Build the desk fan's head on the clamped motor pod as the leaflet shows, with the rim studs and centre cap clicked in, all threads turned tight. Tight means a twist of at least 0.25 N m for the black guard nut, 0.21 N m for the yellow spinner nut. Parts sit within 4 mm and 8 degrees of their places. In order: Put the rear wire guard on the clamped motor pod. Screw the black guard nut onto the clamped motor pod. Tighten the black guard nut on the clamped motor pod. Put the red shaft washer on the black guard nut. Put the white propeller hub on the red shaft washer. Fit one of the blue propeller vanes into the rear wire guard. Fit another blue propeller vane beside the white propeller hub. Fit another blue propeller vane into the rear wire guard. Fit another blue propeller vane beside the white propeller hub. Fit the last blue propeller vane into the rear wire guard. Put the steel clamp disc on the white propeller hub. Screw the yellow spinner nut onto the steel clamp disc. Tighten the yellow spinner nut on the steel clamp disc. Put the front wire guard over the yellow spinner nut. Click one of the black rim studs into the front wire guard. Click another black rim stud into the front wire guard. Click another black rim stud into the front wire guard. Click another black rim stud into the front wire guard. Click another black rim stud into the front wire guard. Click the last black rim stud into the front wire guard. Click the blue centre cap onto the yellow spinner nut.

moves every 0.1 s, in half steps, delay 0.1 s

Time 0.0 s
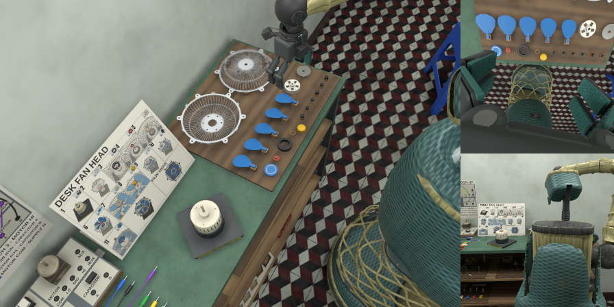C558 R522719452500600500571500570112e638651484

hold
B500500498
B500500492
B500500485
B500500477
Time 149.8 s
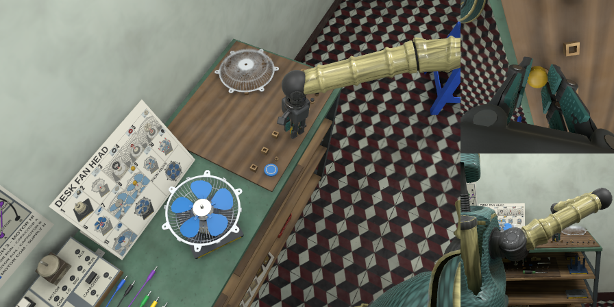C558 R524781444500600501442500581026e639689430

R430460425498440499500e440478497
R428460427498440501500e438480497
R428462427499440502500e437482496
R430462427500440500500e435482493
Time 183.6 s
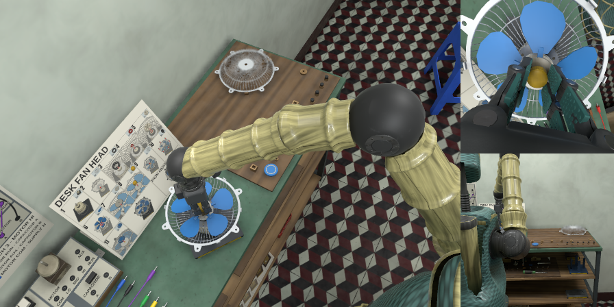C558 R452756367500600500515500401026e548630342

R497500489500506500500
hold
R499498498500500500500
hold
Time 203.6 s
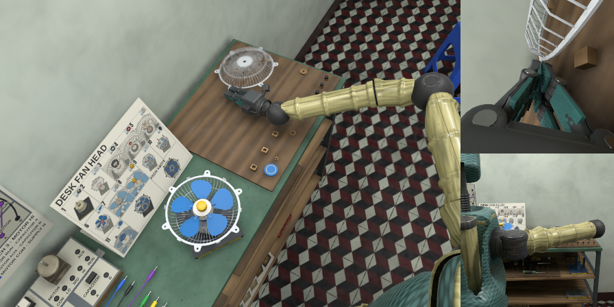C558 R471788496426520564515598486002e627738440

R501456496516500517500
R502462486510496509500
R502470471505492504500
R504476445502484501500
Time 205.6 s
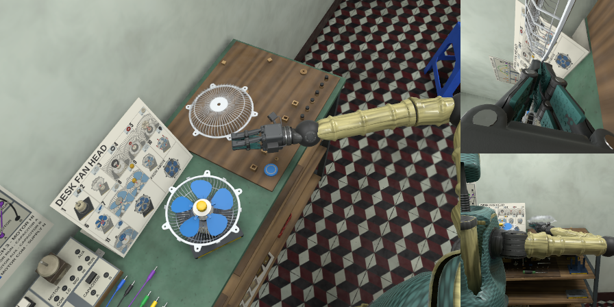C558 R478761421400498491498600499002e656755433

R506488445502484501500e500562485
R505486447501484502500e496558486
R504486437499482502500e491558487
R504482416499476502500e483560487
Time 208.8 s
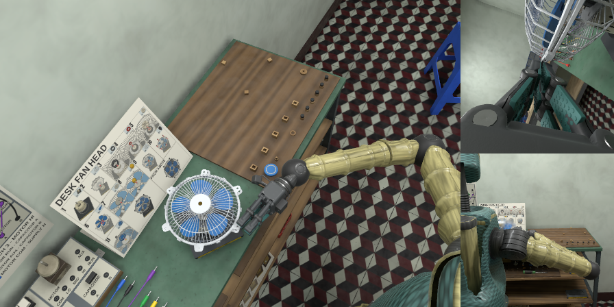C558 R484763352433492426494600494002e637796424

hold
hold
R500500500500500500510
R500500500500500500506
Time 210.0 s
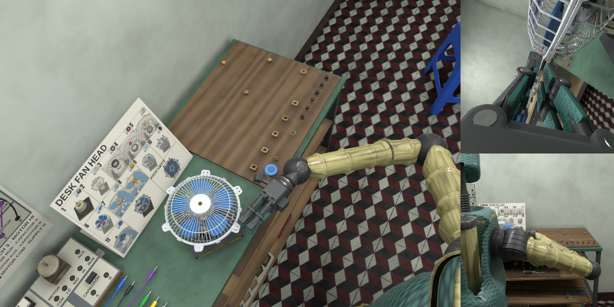C558 R486762353433492426494600495012e638795424

R500488500506504493500
R499490498506504493500
R500492494506504493500
R498494491
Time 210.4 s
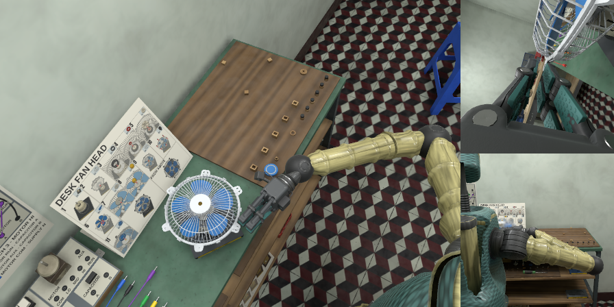C558 R486760353430498428498600499012e639787428

R496498491
R494500492
R492498491
R493498490
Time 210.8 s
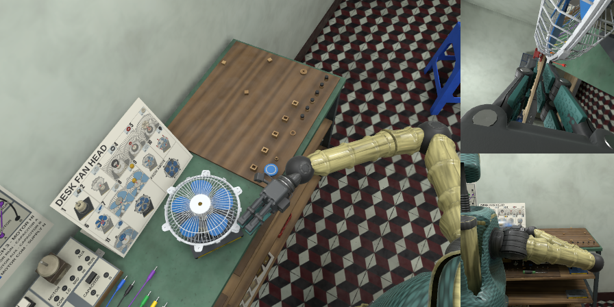C558 R485760352430500428500600500012e638784429

R494500492
R495502494
R495502494
R493500494
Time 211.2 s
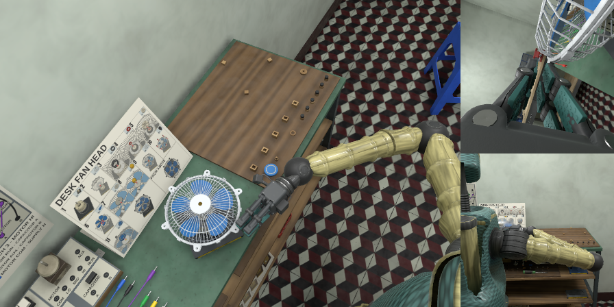C558 R484760350430500429499600500011e637784430

R500500500
hold
hold
hold
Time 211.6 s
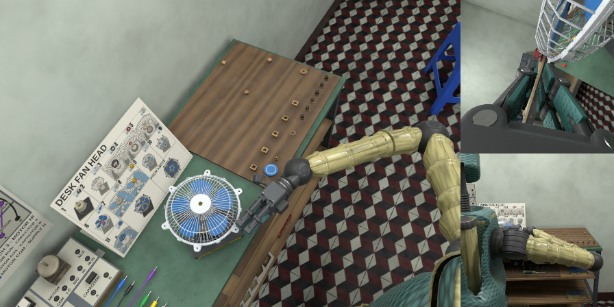C558 R484759350430500428499600500010e636783430

hold
hold
R508484502
R513468506501500498526
R514462510502500499500
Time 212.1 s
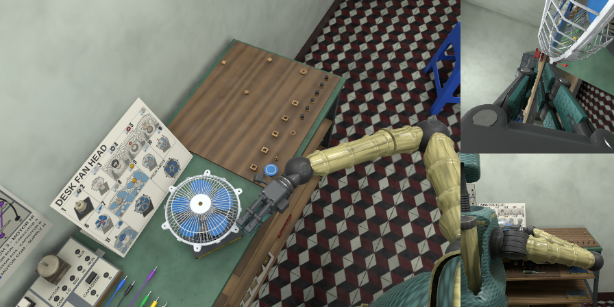C558 R485757351430500429500600500011e637783430

R510464515506498495500
R514472531509492490500e509458513
R519482547514488487500e514460510
R526500562517486484500e516458509
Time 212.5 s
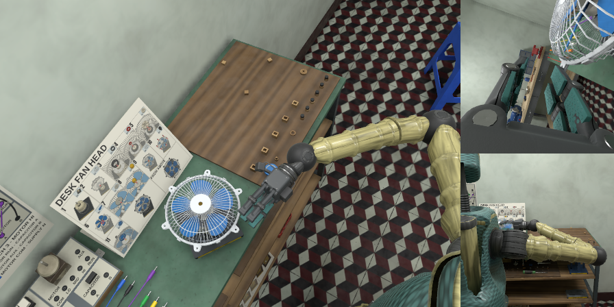C558 R488751356433507426505600505038e639774433

R531512572522484481500e518454509
R535522581527482479500e514458508
R536526590530480477500e508456509
R538528592531480478500e502458509
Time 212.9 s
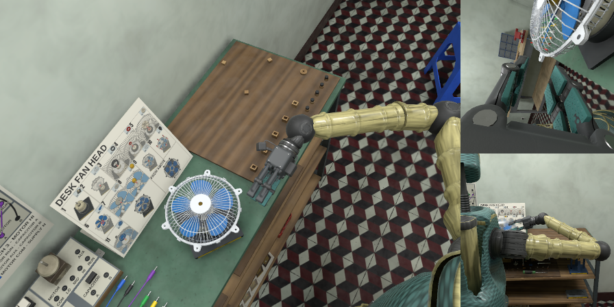C558 R495754372445529422516596524038e643765435

R539526595533480479500e495460509
R539526595533480479500e489462509
R539526595535478481500e487466509
R539528593536478484500e483470508
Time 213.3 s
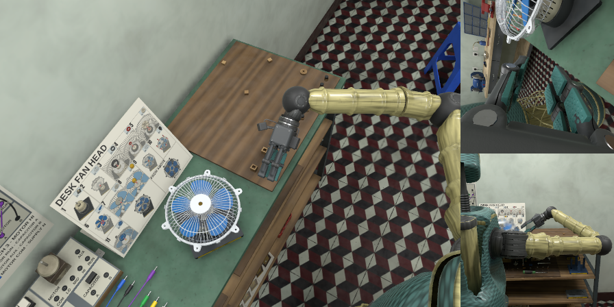C558 R504760393462554425524584549038e643756436

R539528593536480484500e488468507
R541528595538480484500e486470506
R541526595537478486500e484476506
R539526593537478488500e488476505
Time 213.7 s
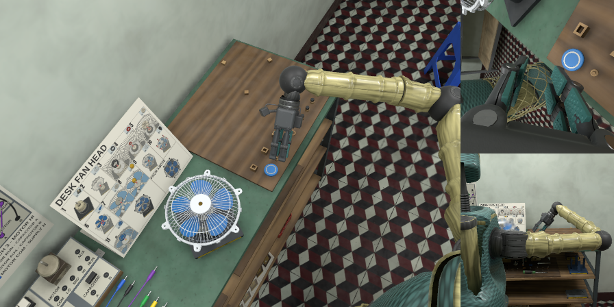C558 R512766414479576438522565572038e641750437

R539526595539480488500e491480504
R539524595540480491500e499478502
R539526595540478491500e504480501
R539524595540478493500
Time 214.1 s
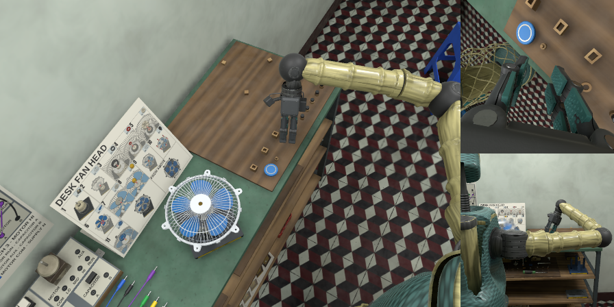C558 R521771435493591459513542590038e641746438

R536526596541480495500e521466498
R538524597540480497500e528468496
R538522590538480499500e526484495
R530520575532484499500e524496495
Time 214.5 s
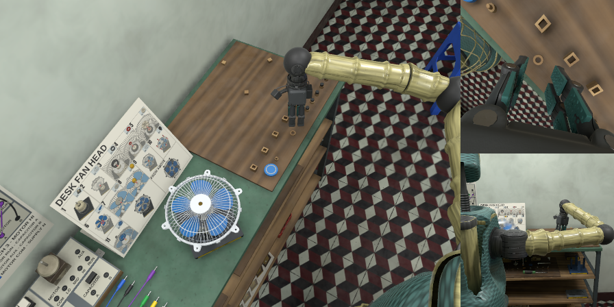C558 R529777456499599486500514599038e645740438

R520514554525488501500
R511508528515492500500
hold
hold
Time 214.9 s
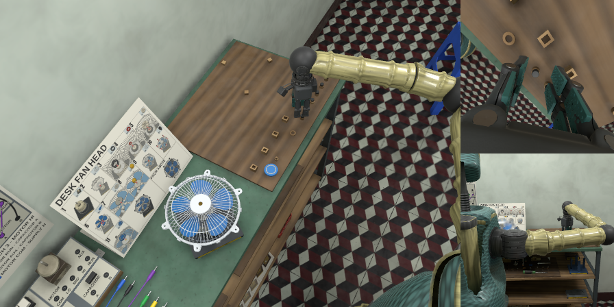C558 R533779466500600499492501600038e649739437

hold
R494516498502500501488
R490534497
R493542496
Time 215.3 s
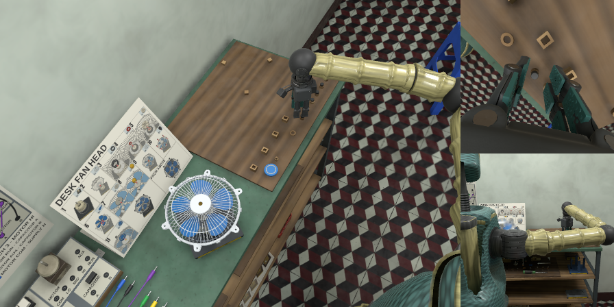C558 R532782466499600500492500600026e649739437

R496536499
R499522498e496512501
hold
hold
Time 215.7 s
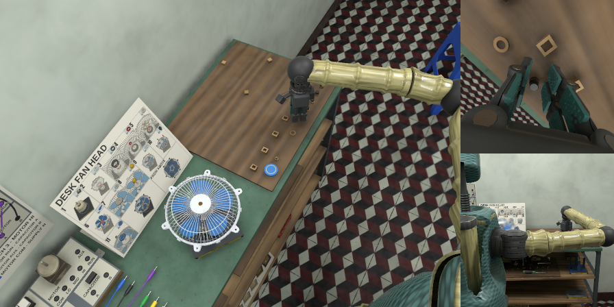C558 R531789466500600500492500600026e648742437

hold
R500500500500500500474
R500500500
hold
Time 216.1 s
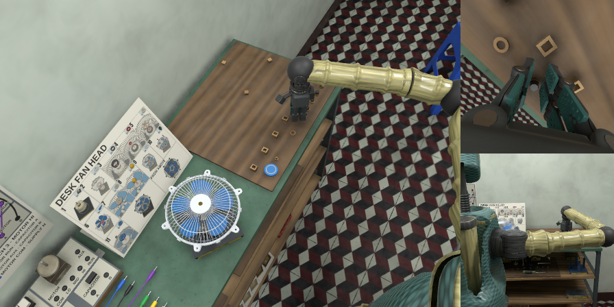C558 R531789466500600500492500600012e648742437

hold
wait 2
R499486498
R499474498
R496474491500496500500
